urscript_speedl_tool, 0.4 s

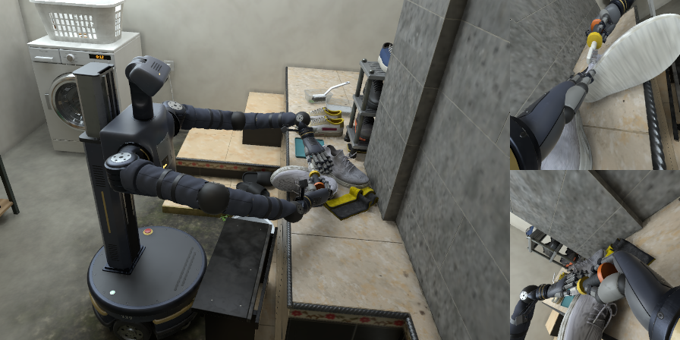R 278 774 1193, 0 2 100, 100 8 -1, 15, tips 19 31 124, 24 60 125, 8 62 125, -10 43 56, -22 42 50. L 293 848 1398, 8 98 -17, -41 19 89, 29, tips 56 -104 74, 27 -144 97, 4 -153 102, -18 -145 97, -40 -123 85. Base. Camera 1564, 3 53 85, 100 -6 0

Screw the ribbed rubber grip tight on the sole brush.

speedl(in_tool([0.006, 0.000, -0.002, -0.11, -0.22, -0.58]), a=5) # right
rq_move(254) # right
set_thumb([-0.004, 0.000, 0.000]) # right
set_index([0.000, 0.000, 0.000]) # right
set_middle([0.000, 0.000, 0.000]) # right
set_ring([0.000, 0.000, 0.000]) # right
set_little([0.000, 0.000, 0.000]) # right
speedl(in_tool([0.000, 0.000, 0.000, 0.00, 0.00, 0.00]), a=5) # left
rq_move(218) # left
set_thumb([0.000, 0.000, 0.000]) # left
set_index([0.000, 0.000, 0.000]) # left
set_middle([0.000, 0.000, 0.000]) # left
set_ring([0.000, 0.000, 0.000]) # left
set_little([0.000, 0.000, 0.000]) # left
set_base([0.000, 0.000, 0.000])
